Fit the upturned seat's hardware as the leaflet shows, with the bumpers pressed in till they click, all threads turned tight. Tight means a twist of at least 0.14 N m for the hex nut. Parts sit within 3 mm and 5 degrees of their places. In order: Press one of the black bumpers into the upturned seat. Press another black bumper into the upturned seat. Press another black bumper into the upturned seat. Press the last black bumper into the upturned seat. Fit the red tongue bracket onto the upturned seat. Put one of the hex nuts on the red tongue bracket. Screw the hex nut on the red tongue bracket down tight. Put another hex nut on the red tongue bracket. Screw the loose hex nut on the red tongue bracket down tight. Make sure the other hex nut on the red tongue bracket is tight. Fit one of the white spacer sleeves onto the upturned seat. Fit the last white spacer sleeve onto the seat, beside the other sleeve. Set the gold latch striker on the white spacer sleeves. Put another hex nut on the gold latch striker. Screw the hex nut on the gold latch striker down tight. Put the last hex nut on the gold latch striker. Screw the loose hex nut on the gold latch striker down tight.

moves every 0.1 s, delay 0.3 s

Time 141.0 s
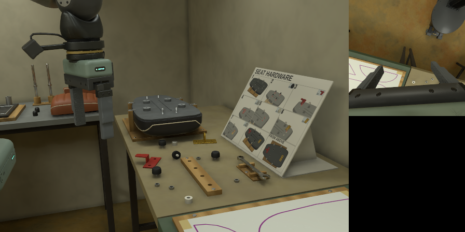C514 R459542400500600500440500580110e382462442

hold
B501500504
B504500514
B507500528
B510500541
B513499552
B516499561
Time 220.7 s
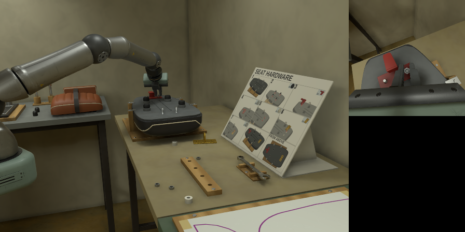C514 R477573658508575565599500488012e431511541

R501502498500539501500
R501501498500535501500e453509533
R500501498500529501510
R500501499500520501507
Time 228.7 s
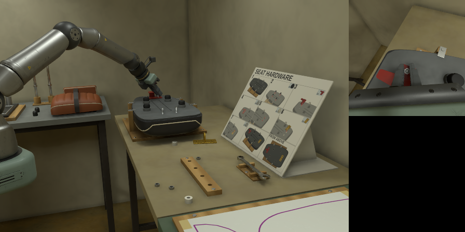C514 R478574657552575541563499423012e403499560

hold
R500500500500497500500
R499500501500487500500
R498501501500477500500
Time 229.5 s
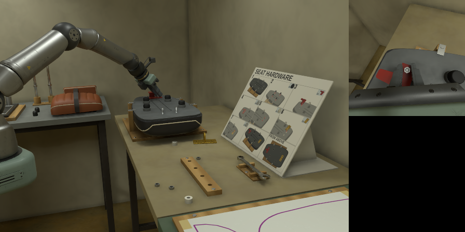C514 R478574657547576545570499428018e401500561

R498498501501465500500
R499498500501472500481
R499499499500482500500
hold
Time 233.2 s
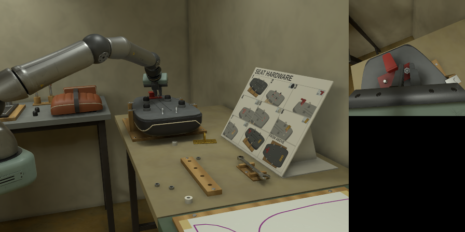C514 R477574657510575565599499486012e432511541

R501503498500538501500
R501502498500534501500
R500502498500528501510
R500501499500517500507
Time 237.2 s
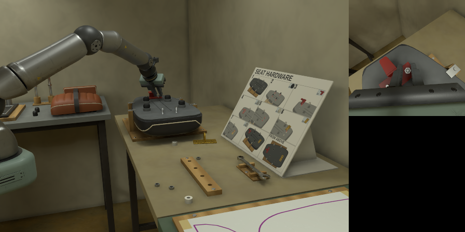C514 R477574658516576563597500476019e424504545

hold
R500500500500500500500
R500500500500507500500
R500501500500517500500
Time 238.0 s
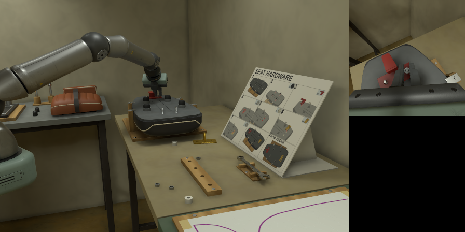C514 R477574657512575565598500482012e430509541

R501502498500537501500
R501501498500532501500
R500501499500524500510e477516519
R499500499500512500507
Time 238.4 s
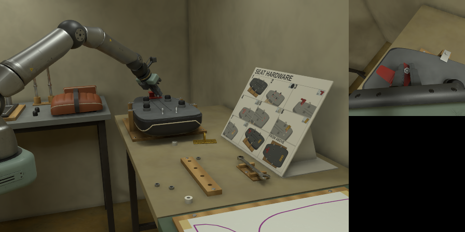C514 R478574657546575547572499431012e408498555

R499500501
hold
R499500501500497500500
R499501501500488500500
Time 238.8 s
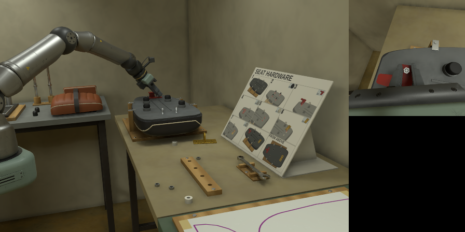C514 R478574656557575532550499413019e397504565

R498501501500477501500
R498501501500468501500
R498501502500463500500
R498500502500461500500
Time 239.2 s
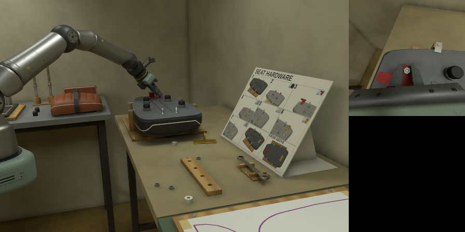C514 R478574657552576539561499421019e399502563

R498499501501460500500
R498498501501465500500
R499499500501472500482
R499500499501483501500
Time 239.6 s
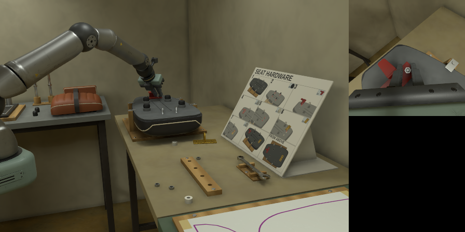C514 R477575658523576560594499465019e420501548

R499500499500493501500
hold
hold
hold
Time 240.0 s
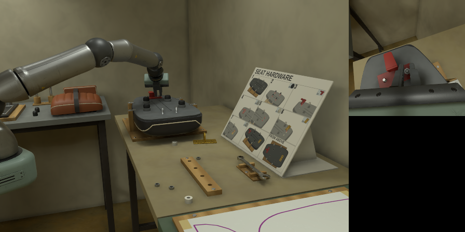C514 R477574658500575566600500499012e433514541

R500501499500511500500
R501501499500523500500
R501502499499531500500
R501503498499536500500
R501503498499539500500
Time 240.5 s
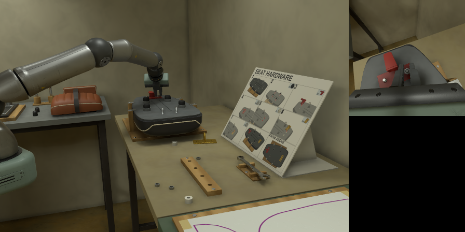C514 R477574658504575566600500493012e432512541

R501503497499539501500
R501502497500535501500
R500501497500530501510
R499501498500520501507
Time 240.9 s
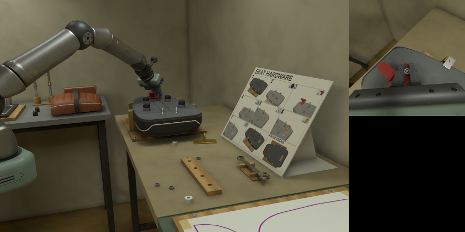C514 R478574657538575554583499444012e413499552

hold
hold
hold
R499500501500494500500
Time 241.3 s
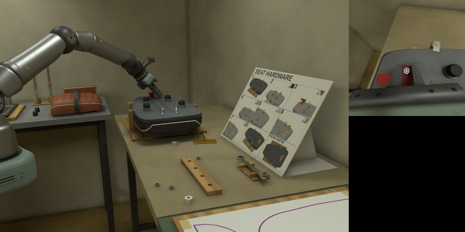C514 R478574656557575533551499414019e397504565

R499500502500484500500
R498501502500473501500
R497501502500465501500
R497500501500462500500
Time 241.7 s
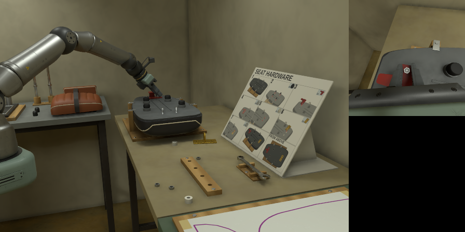C514 R478574656556575535553499415019e398503564

R497499501500461500500
R498498501501462500500
R499498501501467500500
R499499500501475500481
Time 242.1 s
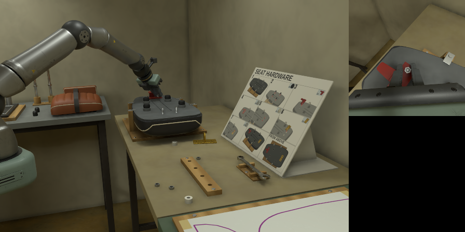C514 R477575657533576556587499450019e416499550

R499500500501487500500
hold
hold
R500500500500503500500
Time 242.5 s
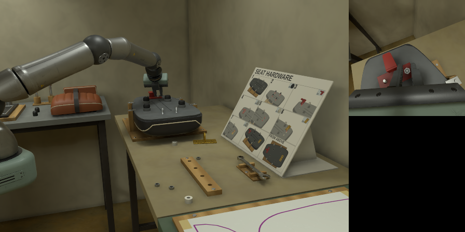C514 R477574657503576565600500496013e432513541

R500500500500513500500
R501501500499524500500
R501502500499532500500
R501502499500536500500
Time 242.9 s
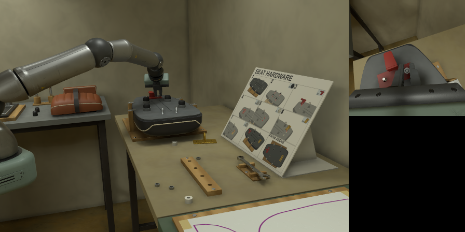C514 R477574657501575566600500498012e433514541

R501502499500538501500
R501502498500539501500
R501501498500535501500e455510532
R500501498500528501510
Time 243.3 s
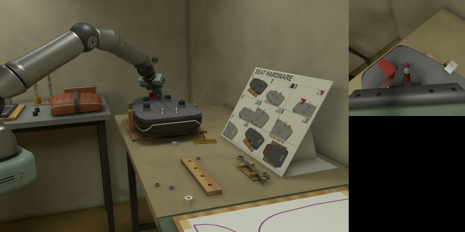C514 R477574657531575558589499454012e418500549

R500500499500517500507
hold
hold
hold
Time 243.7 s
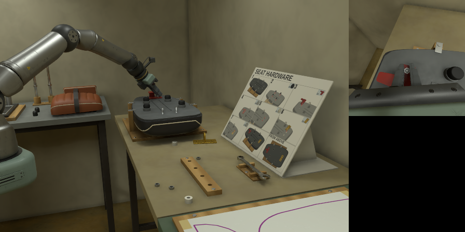C514 R478574656555576535554500416017e398502564

R499501501500491500500
R498501501500481501500
R498502501500471501500
R498501502500464500500
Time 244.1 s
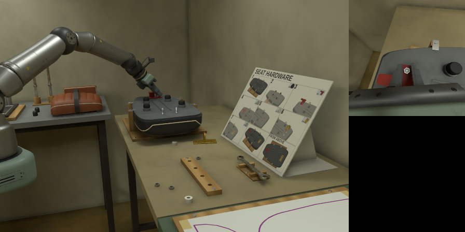C514 R478574656557575532550499413019e397504565

R497500502500461500500
R497499501500460500500
R498498501501463500500
R499498500501469501500
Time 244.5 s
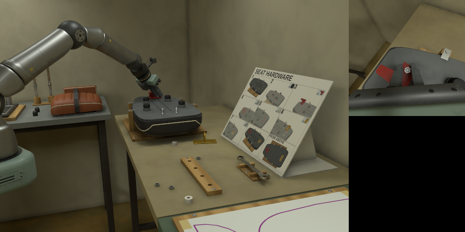C514 R477575657539576552580499440019e411499554

R499500499501478501482
R499501499501490500500
hold
hold
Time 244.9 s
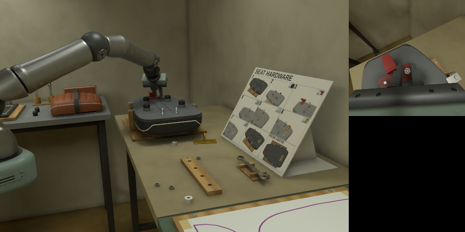C514 R477574658506576565600500491019e431511541

R500501500499505500500
R500501500499515500500
R501501500499525500500
R501502500499533500500
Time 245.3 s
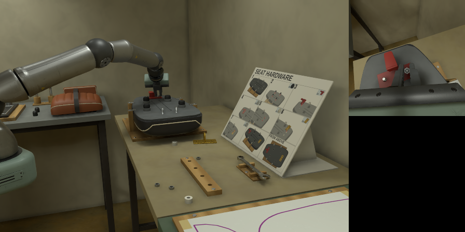C514 R477574658500575566600500500012e433515540

R501503499500537500500
R501503498500539500500
R501502498500538501500
R501501498500533501500
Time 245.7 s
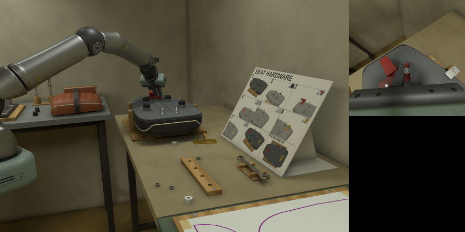C514 R477574657523576561594499465012e423503545

R500501498500526501510
R499500499500515500507
R499500501500503500500
R499500502500490500500
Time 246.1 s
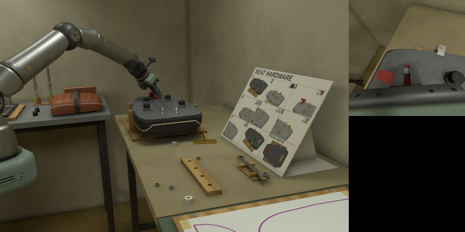C514 R478574657552575540561500421012e400501562

R499501502500479500500
R498501502500470501500
R497501502500464501500
R497500501500461500500
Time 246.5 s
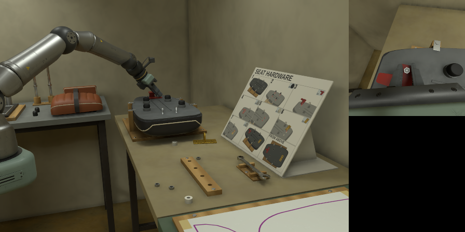C514 R478574656555576536556499417018e399502563

R497499501501460500500
R498498501501464500500
R499499500501470500482
R499500499501480500500
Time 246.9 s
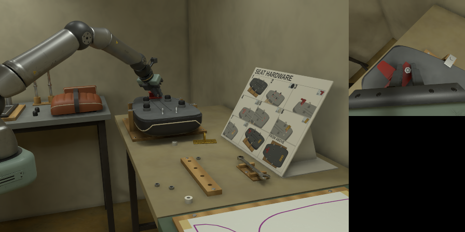C514 R477575657529576558590499455019e419500549

hold
hold
hold
R500501500499507500500
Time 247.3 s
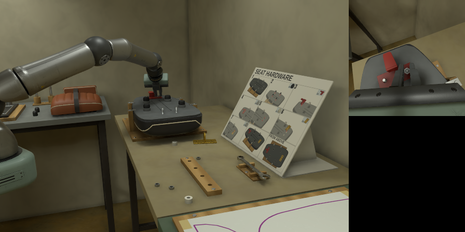C514 R477574658501575566600500498012e433514541

R500501499499517500500
R501501500499527500500
R501502499499534500500
R501503498499538500500
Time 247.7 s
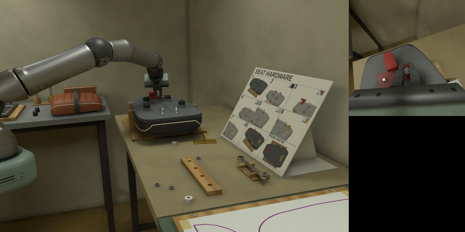C514 R477574658503575566600500495012e432513541

R501503498500539501500e442488537
R501502498500538501500
R500501498500532501500
R500501498500524500510
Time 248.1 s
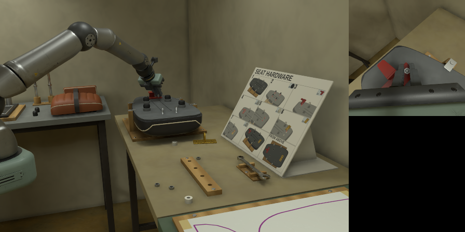C514 R478574657534575556586499449012e415499551

R499500499501513500507
hold
hold
R499500501500497500500
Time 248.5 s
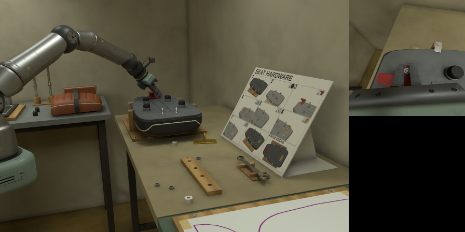C514 R478574656556575534553499415020e398503564

R499500501500487500500
R498500502500477501500
R497501502500468501500
R497501502500463500500
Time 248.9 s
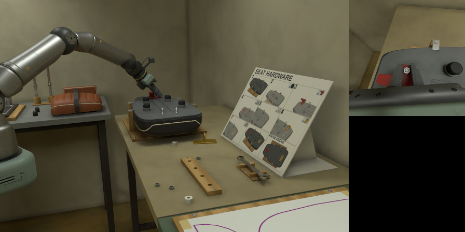C514 R478574656557575533551499414019e397504565

R497500501500461500500
R498499501500460500500
R498499501501465500500
R499499500501472500481
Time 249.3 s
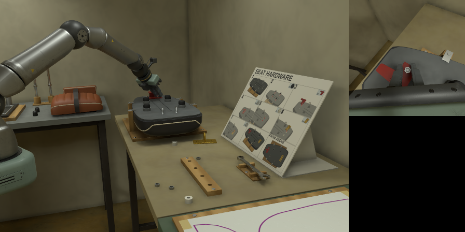C514 R477575657536576554583500445019e414499552

R499499500500483500500
R499500499500493500500
hold
hold
